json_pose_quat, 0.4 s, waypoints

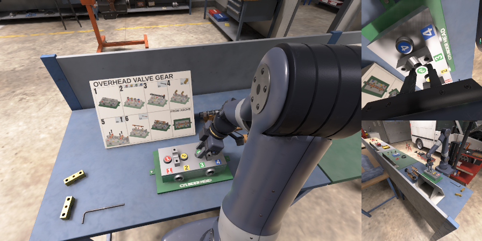R 385 -12 96, 8 38 -92, -98 19 0, 28. Base. Head -11 46. Camera 20 137 666, 68 -14 -72, -20 -98 0
{"arm": {"position": [0.385, -0.012, 0.096], "rotation": [0.154, -0.625, 0.755, 0.126], "gripper": 0.028}, "base": [0.000, 0.000, 0.000], "head": [-0.200, 0.801]}

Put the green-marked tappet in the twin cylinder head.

{"arm": {"position": [0.385, -0.012, 0.088], "rotation": [0.151, -0.625, 0.756, 0.123], "gripper": 0.000}}
